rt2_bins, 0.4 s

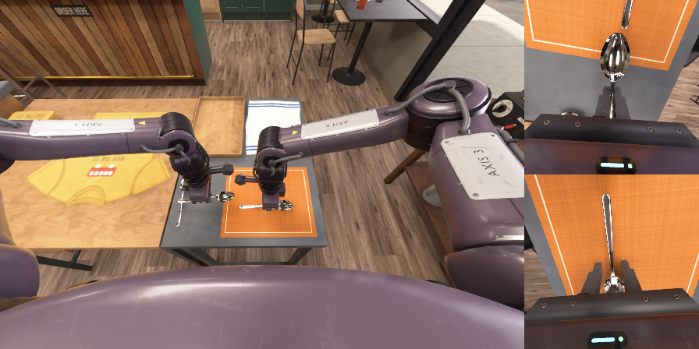R 399 -22 36, 0 0 -100, 100 1 0, 31. L 404 178 68, 0 0 -100, -100 -8 0, 6. Base. Head 0 57. Camera 126 1 646, 54 0 -84, 0 -100 0

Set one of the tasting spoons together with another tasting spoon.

0 111 74 148 128 128 128 184 124 103 127 128 128 116 255 128 128 128 128 128
